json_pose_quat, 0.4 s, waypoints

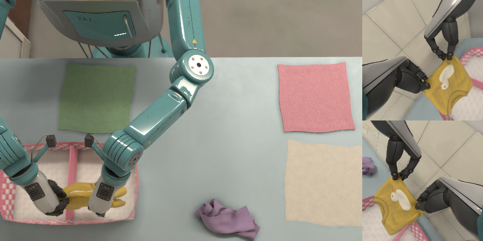R 702 -47 1067, 4 15 -99, 94 34 9, 0, tips 16 38 125, 20 52 126, 6 52 126. L 702 55 1068, 4 -15 -99, -94 33 -9, 1, tips 16 -37 125, 21 -54 126, 2 -52 125. Base. Camera 725 262 2042, -23 0 -97, -1 100 0
{"right": {"position": [0.702, -0.047, 1.067], "rotation": [0.026, -0.570, -0.818, -0.071], "gripper": 0.000, "thumb": [0.016, 0.038, 0.125], "index": [0.020, 0.052, 0.126], "middle": [0.006, 0.052, 0.126]}, "left": {"position": [0.702, 0.055, 1.068], "rotation": [0.029, 0.573, -0.816, 0.073], "gripper": 0.001, "thumb": [0.016, -0.037, 0.125], "index": [0.021, -0.054, 0.126], "middle": [0.002, -0.052, 0.125]}, "base": [0.000, 0.000, 0.000]}

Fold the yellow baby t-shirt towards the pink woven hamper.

{"right": {"position": [0.702, -0.047, 1.073], "thumb": [0.019, 0.072, 0.109], "index": [0.019, 0.031, 0.115], "middle": [0.005, 0.038, 0.119]}, "left": {"position": [0.701, 0.055, 1.073], "rotation": [0.025, 0.573, -0.816, 0.073], "gripper": 0.000, "thumb": [0.019, -0.071, 0.108], "index": [0.019, -0.031, 0.115], "middle": [0.005, -0.041, 0.119]}}
